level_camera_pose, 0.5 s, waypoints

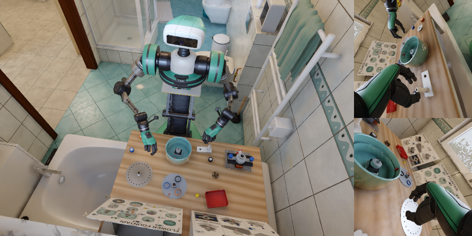R -129 1119 564, -9 94 -33, 61 -21 -77, 32, tips 15 23 125, 24 71 126, 6 71 126, -10 41 66, -21 40 59. L 249 1118 641, 10 95 -28, 95 0 32, 32, tips 15 -23 124, 24 -70 125, 6 -70 125, -10 -40 66, -21 -39 59. Base. Camera 1220, 3 81 59, 100 -3 0
R468780391491594467561479423032t500500500i500500500m500500500r500500500l500500500 L562779410510595472595500532032t500500500i500500500m500500500r500500500l500500500 B500500500

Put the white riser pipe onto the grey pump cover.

Ri500499500l499500500 L562784407505599484595500531032
